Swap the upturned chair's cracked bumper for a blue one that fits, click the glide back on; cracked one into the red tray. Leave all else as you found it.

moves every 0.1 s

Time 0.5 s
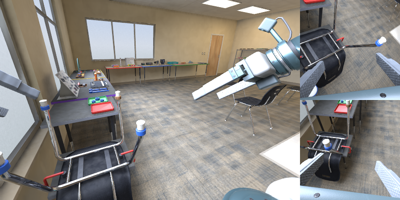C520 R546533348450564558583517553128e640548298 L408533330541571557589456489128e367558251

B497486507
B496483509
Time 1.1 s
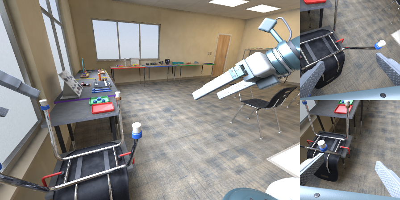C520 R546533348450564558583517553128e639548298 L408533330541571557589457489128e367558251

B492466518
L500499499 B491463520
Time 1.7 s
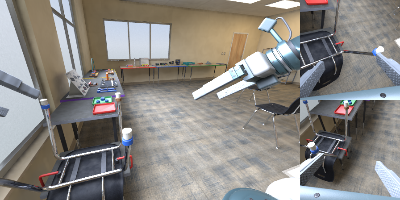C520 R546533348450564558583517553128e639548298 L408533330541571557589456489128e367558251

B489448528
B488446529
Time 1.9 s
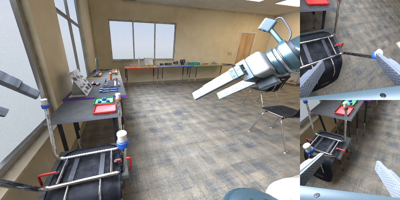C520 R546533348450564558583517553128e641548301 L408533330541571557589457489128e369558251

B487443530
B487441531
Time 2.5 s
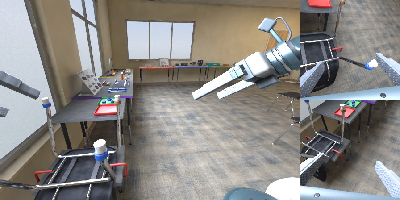C520 R546533348450565558583517553128e639548298 L408533330541571557589457489128e367558251

B486430537
B485429538
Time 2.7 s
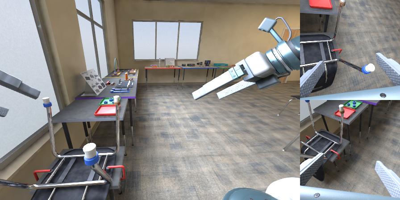C520 R546533348450564558583517553128e639548298 L408533330541571557589457489128e367558251

B485428538
B484426539
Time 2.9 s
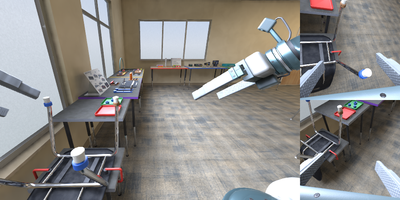C520 R546533348450565558583517553128e639548298 L408533330541571557589457489128e367558251

B484425539
B484424540
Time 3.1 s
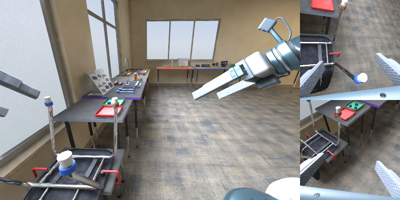C520 R546533348450564558583517553128e639548298 L408533330541571557589457489128e367558251

B484423541
B484422541
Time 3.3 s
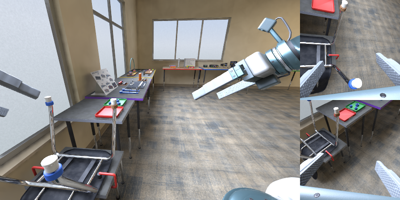C520 R546533348450564558583517553128e639548298 L408533330541571557589457489128e367558251

B484422541
B484422541
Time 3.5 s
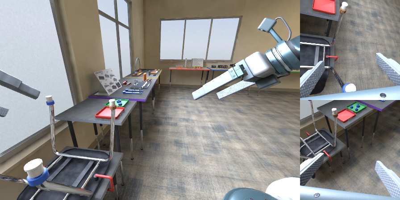C520 R546533348450564558583517553128e639548298 L408533330541571557589457489128e367558251

B484422542
B483421542
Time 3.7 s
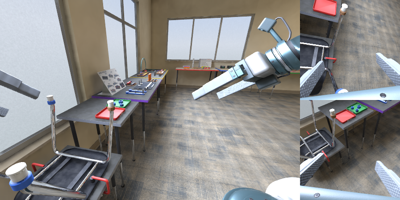C520 R546533348450564558583517553128e639548298 L408533330541571557589457489128e367558251

B483421542
B484422541
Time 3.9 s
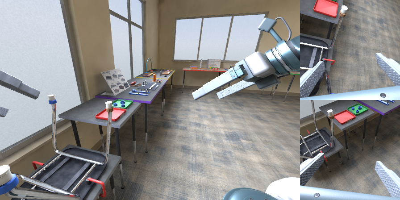C520 R546533348450564558583517553128e639548298 L408533330541571557589457489128e367558251

B484423541
B484423541
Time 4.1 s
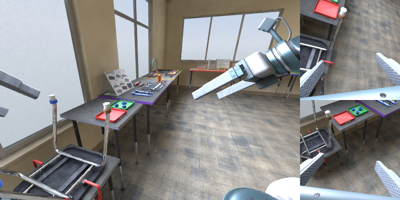C520 R546533348450564558583517553128e639548298 L408533330541571557589457489128e367558251

B484423541
B484424540
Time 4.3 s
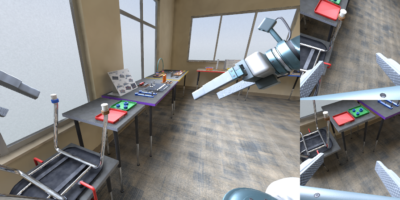C520 R546533348450564558583517553128e639548298 L408533330541571557589457489128e367558251

B484426539
B484427538
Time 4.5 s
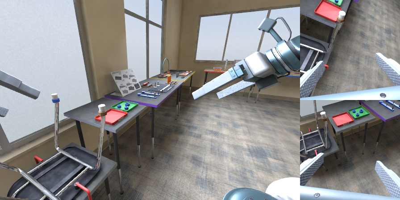C520 R546533348450564558583517553128e639548298 L408533330541571557589457489128e367558251

B485429538
B485430537
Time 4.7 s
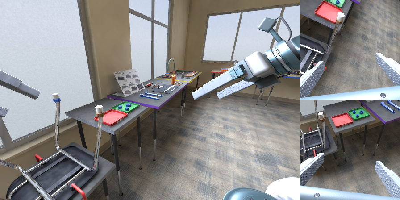C520 R546533348450564558583517553128e639548298 L408533330541571557589457489128e367558251

B486432536
B486433535
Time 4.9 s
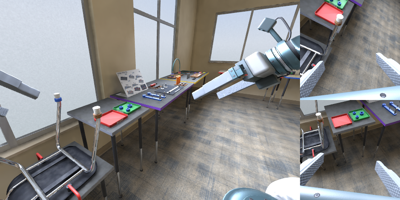C520 R546533348450564558583517553128e639548298 L408533330541571557589457489128e367558251

B486435534
B486437533
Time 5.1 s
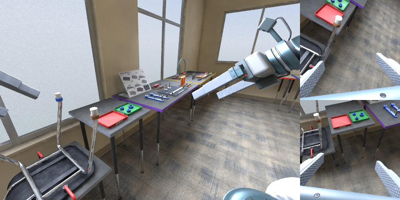C520 R546533348450565558583517553128e639548298 L408533330541571557589457489128e367558251

B487440532
B488443531
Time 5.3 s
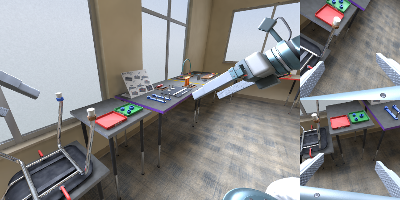C520 R546533348450564558583517553128e639548298 L408533330541571557589457489128e367558251

B488445529
B488447528
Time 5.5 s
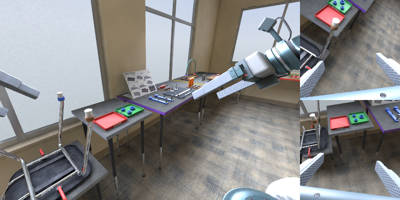C520 R546533348450564558583517553128e639548298 L408533330541571557589457489128e367558251

B489450527
B489453525
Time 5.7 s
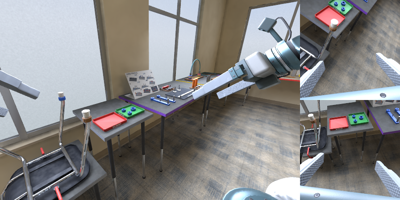C520 R546533348450564558583517553128e639548298 L408533330541571557589457489128e367558251

B490456523
B491458522
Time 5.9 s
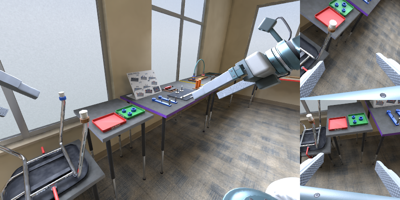C520 R546533348450564558583517553128e639548298 L408533330541571557589457489128e367558251

B492461521
B492465519
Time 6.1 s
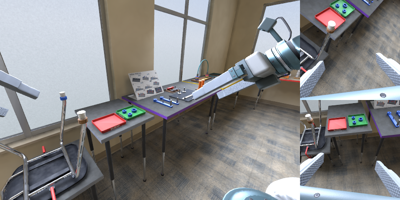C520 R546533348450564558583517553128e639548298 L408533330541571557589457489128e367558251

B492469517
B493472515
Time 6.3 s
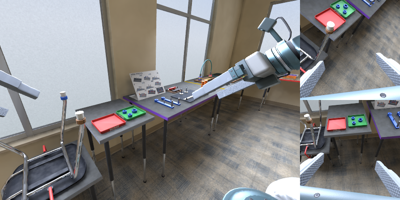C520 R546533348450564558583517553128e639548298 L408533330541571557589457489128e367558251

B494474513
B495478511
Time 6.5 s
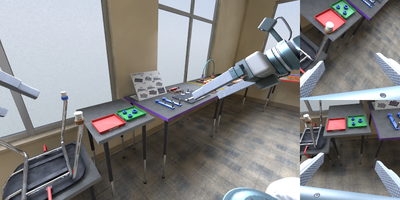C520 R546533348450564558583517553128e639548298 L408533330541571557589457489128e367558251

B495481510
B496485508
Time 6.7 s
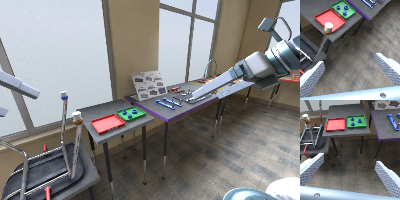C520 R546533348450565558583517553128e639548298 L408533330541571557589457489128e367558251

B497489506
B498492504
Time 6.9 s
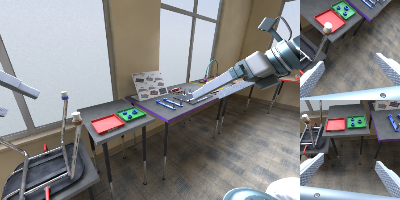C520 R546533348450564558583517553128e639548298 L408533330541571557589457489128e367558251

B499495503
hold
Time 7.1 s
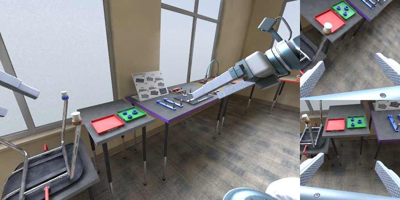C520 R546533348450564558583517553128e639548298 L408533330541571557589457489128e367558251

hold
hold
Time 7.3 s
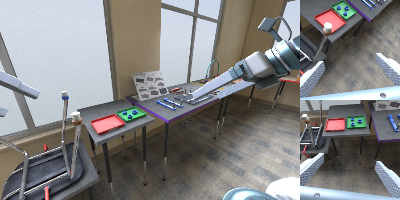C520 R546533348450564558583517553128e639548298 L408533330541571557589457489128e367558251

hold
hold
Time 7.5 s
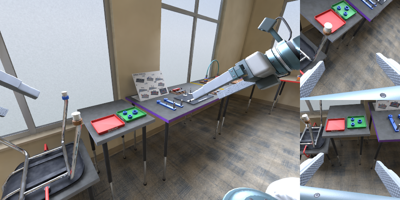C520 R546533348450564558583517553128e639548298 L408533330541571557589457489128e367558251

R492501501500499500460 L500501501501500501460
R482502504501498499460 L499503504501500501460e497498496
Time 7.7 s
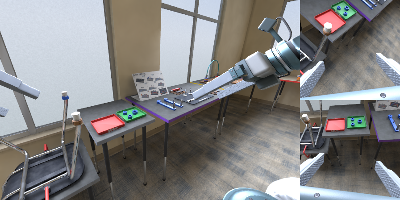C520 R546533348450564558583517553113e639548298 L408533330541571557590457489116e367558251

R467505509501495499460 L498505508502500502460e496497495
R455507513502494499482 L497507511502500503482e495496493
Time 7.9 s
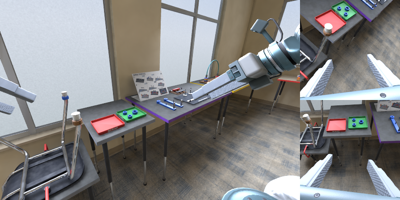C520 R541534350450564557582516554074e638546302 L408534331541571557590458489076e366558250

R445509516502492499500 L498509515503500504500e495495493
R440510517502492498500 L497512518504500505500e495496493
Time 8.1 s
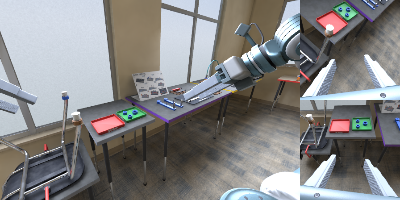C520 R533535352448564556580515558070e635543309 L407535334539571558591460488070e366557249

R444509516502492499500 L497512519504501505500e497500495
R450508513502493499500e467494556 L497512519504501505500
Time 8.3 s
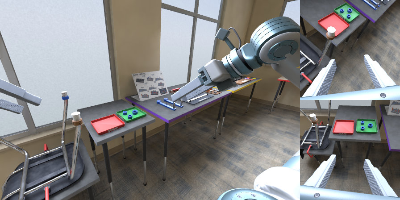C520 R523537355446565554578513561070e630540318 L407537337537571560592463487070e365557248

R456507511502494500500e468497549 L497512518504500505500
R458505511502494499500 L498510519504500505500
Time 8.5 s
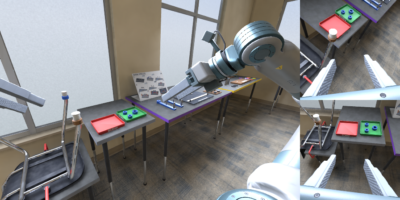C520 R516538358445565553575512564070e625539326 L406539340535571561593466486070e365557248

R459506511501494499500 L498512518504500505500
R459506511501494499500 L497511518504500505500
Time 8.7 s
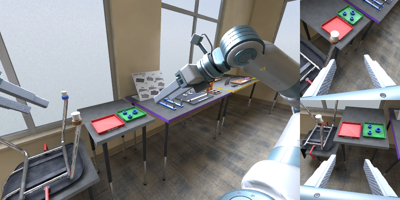C520 R509540360444565551574511567070e621535330 L406542344533571562594469485070e366558249

R457506512502494500500 L497512519505500505500
R453507513502493500500 L497513522505501506500
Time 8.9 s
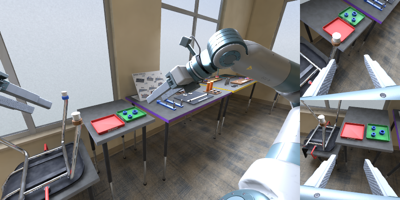C520 R502541362443565550572510569070e619529331 L406543347531570564595472484070e366559250

R449507514502492499500 L497515524505501506500
R444508516502492499500 L497515526505501507500
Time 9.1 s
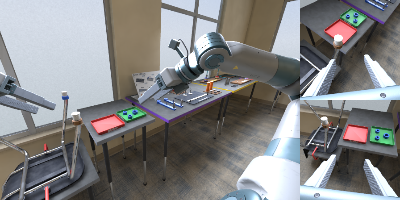C520 R494543365441565548569509572070e615521331 L405546351529569566595476483070e367560251

R440509517503492499500 L496517527506500507500
R437510518503491499500 L496518529506500508500
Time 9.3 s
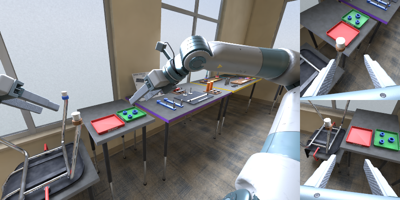C520 R484544368440565546566508575070e609512333 L405549356527569568596480482070e368562252

R435510518503490499500 L496518530507500508500
R435510519503490499500 L496518530506500508500
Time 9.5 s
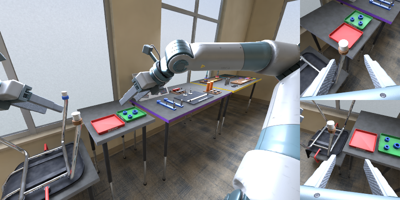C520 R474546371438566544562506578070e600504335 L404552361524567570597485481070e370563254

R434510519502491499500 L496517530506500508500
R434510519502491499500 L496516528506500507500
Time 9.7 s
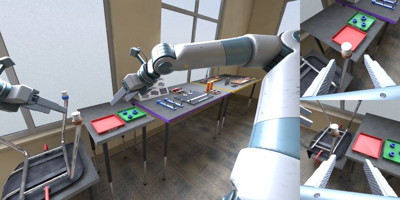C520 R463548374437566541558504582070e590498338 L403555366521566572598490481070e371565255

R434509519503491499500 L497514525506501506500
R438509518503491499500 L497512520505500505500
